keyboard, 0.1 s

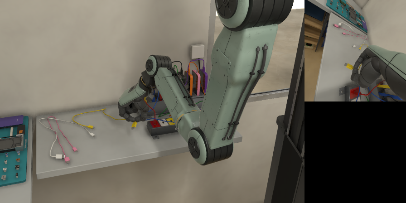R -66 680 1122, 16 98 14, -94 11 31, 0, tips 23 48 129, 25 62 131, 8 54 75, -14 52 67. Camera 1612, 0 47 88, 100 1 0

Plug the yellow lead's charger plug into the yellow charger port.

> d13 r13 w5 i5 e4 l3 thumb 1 2 -3 index 1 -2 -3
